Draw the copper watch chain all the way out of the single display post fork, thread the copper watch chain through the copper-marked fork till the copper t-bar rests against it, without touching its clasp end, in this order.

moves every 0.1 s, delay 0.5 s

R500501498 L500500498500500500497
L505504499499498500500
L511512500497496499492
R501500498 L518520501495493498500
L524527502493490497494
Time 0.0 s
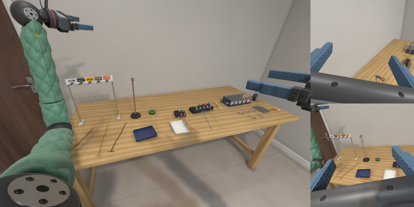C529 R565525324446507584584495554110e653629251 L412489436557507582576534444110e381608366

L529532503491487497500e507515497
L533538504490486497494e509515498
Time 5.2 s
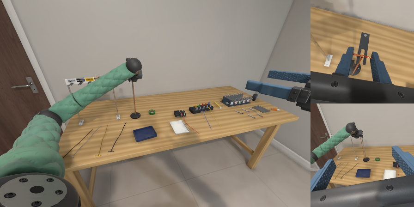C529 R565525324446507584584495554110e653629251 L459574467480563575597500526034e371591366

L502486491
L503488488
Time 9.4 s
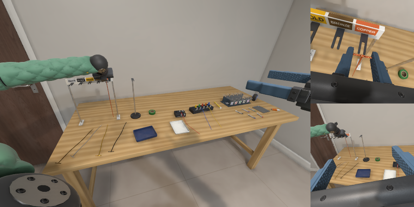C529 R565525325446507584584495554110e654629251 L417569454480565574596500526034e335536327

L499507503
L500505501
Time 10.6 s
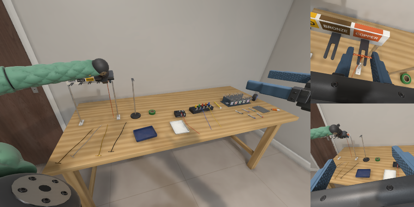C529 R565525325446507584584495554110e654629251 L415574460480564574596500526034e337539330

hold
L501498498
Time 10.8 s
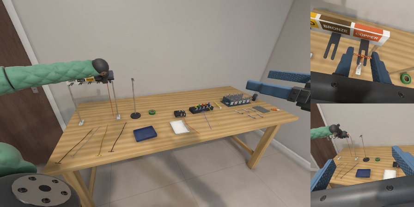C529 R565525325446507584584495554110e654629251 L415574460480564574596500526034e337539330

L502495494
L503491488500500500508
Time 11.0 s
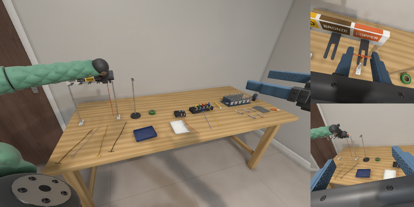C529 R565525325446507584584495554110e654629251 L415574460480564574596500526034e337539330

L505484481
L506478475500500500529
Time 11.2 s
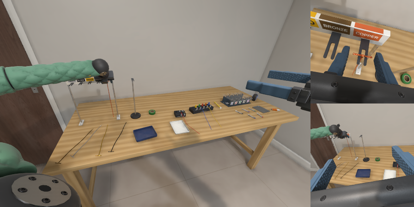C529 R565525325446507584584495554110e654629251 L415575460480564574596500526049e337539330

L508473469
L509471466500500500532
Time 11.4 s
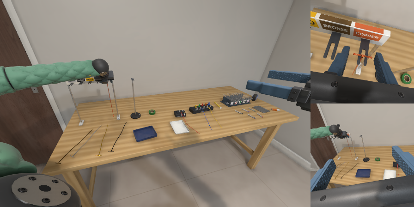C529 R565525325446507584584495554110e654629251 L416574460480564574596500526049e337539330

L508474469
L507479474
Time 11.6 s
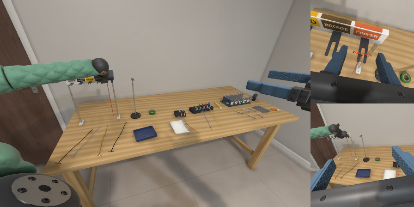C529 R565525324446507584584495554110e654629251 L416573458480565574596500526057e336538329

L505486482
L503492489
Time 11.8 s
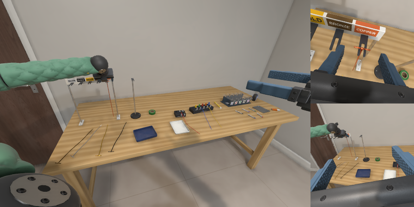C529 R565525324446507584584495554110e654629251 L417568453480565574596500526078e335536326

L501496495
hold
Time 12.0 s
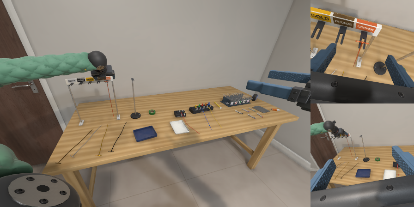C529 R565525324446507584584495554110e654629251 L419562446480564574596500526107e334532323

hold
hold
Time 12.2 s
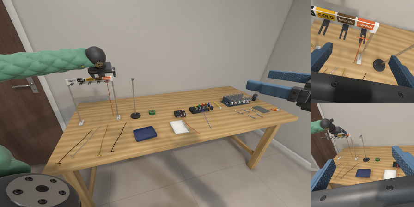C529 R565525325446507584584495554110e654629251 L421557441480564574596500526110e333530321

hold
hold
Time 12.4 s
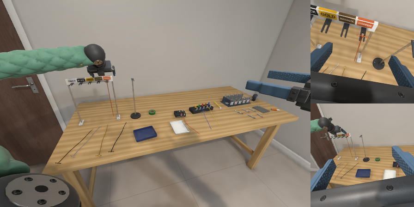C529 R565525325446507584584495554110e653629251 L421555438480565574596500526110e333529320

L500500498
hold
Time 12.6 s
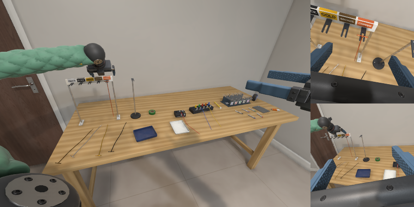C529 R565525325446507584584495554110e654629251 L421555438480565574596500526110e333529320

hold
hold
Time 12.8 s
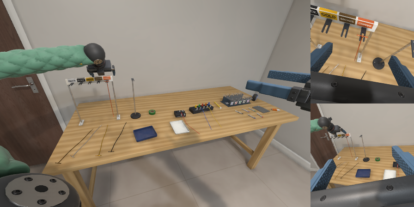C529 R565525325446507584584495554110e654629251 L422555438480565574596500526110e333529320

hold
hold
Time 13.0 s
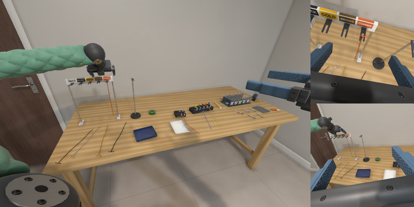C529 R565525325446507584584495554110e654629251 L422555438480565574596500526110e333529320

hold
hold
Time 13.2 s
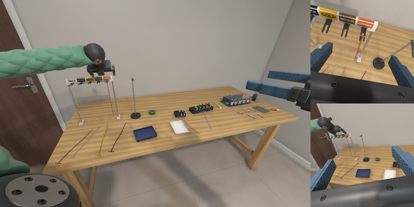C529 R565525325446507584584495554110e654629251 L421555438480565574596500526110e333529319

done
